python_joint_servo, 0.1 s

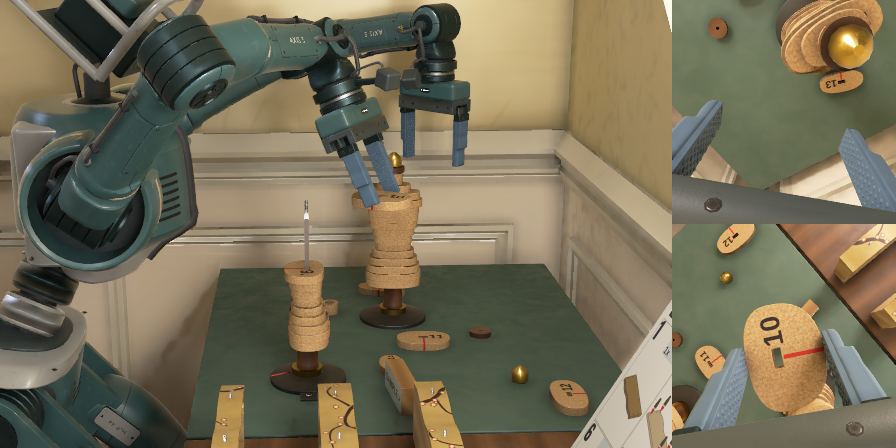R joints 146 39 -118 114 107 -86 92, 428 -189 289, 37 -20 -91, -46 -89 0, 58. L joints 117 21 -100 65 -67 101 -92, 539 131 271, 0 0 -100, -70 72 0, 92. Torso joints 271. Base. Camera 318 -1600 644, 4 96 -27, 100 -4 0
right.servo_j([2.542, 0.673, -2.055, 1.991, 1.869, -1.498, 1.613])
right.gripper.move(0.058)
left.servo_j([2.037, 0.368, -1.742, 1.142, -1.176, 1.755, -1.598])
left.gripper.move(0.092)
torso.move(0.271)
base.move(0.000, 0.000, 0.000)

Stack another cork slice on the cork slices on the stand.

right.servo_j([2.607, 0.548, -2.069, 1.941, 2.006, -1.607, 1.947])
right.gripper.move(0.054)
left.servo_j([2.038, 0.368, -1.741, 1.141, -1.176, 1.757, -1.599])
